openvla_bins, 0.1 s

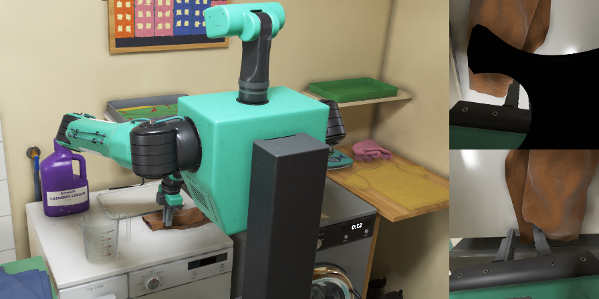R -52 246 1967, -7 92 39, -60 -35 72, 30. L -200 250 1878, -14 91 40, 46 41 -78, 15. Base. Camera 991, 5 -93 -38

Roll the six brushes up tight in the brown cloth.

128 128 128 128 128 128 70 132 128 131 128 128 127 28 128 128 128
